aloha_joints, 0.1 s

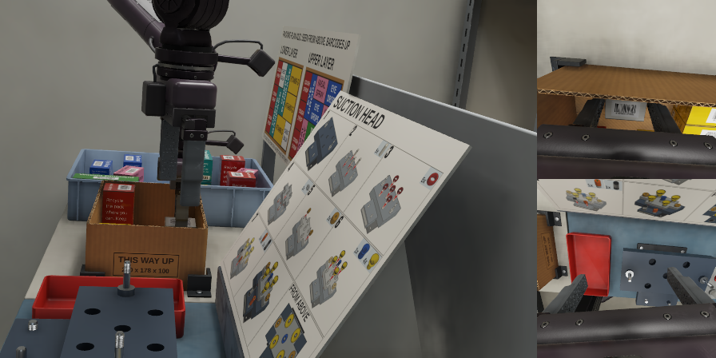R joints 110 73 -119 113 -79 1 129, 408 -349 220, 0 0 -100, 0 -100 0, 110. L joints 82 7 -118 69 -60 2 -37, 507 38 53, 1 1 -100, -19 -98 -1, 58. Torso joints 833. Base. Camera 227 -1131 409, 34 91 -22, 94 -33 9
[1.428, 0.129, -2.066, 1.197, -1.040, 0.033, -0.648, 0.53, 1.920, 1.270, -2.074, 1.980, -1.375, 0.025, 2.259, 1.00, 0.833, 0.000, 0.000, 0.000]

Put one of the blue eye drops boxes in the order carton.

[1.430, 0.131, -2.064, 1.201, -1.041, 0.032, -0.646, 0.62, 1.921, 1.270, -2.074, 1.981, -1.376, 0.025, 2.259, 1.00, 0.833, 0.000, 0.000, 0.000]
